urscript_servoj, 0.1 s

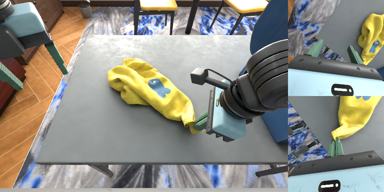R joints 123 52 -85 140 88 -80 18, 369 -143 74, 9 21 -97, 94 -33 2, 2. L joints 141 50 -82 119 -70 103 -79, 425 218 199, 0 1 -100, 49 -87 -1, 79. Torso joints 304. Base. Head 0 54. Camera 218 1 414, 58 0 -81, 0 -100 0
servoj([2.1538, 0.9005, -1.4920, 2.4401, 1.5392, -1.4012, 0.3143]) # right
rq_move(250) # right
servoj([2.4532, 0.8787, -1.4334, 2.0750, -1.2234, 1.7987, -1.3791]) # left
rq_move(71) # left
set_torso([0.304])
set_base([0.000, 0.000, 0.0000])
set_head([-0.0010, 0.9506])

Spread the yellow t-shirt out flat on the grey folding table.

servoj([2.1529, 0.9073, -1.4916, 2.4419, 1.5400, -1.3994, 0.3086]) # right
rq_move(255) # right
servoj([2.4548, 0.8726, -1.4335, 2.0746, -1.2222, 1.7993, -1.3737]) # left
set_base([0.000, 0.013, 0.0000])
set_head([-0.0015, 0.9488])
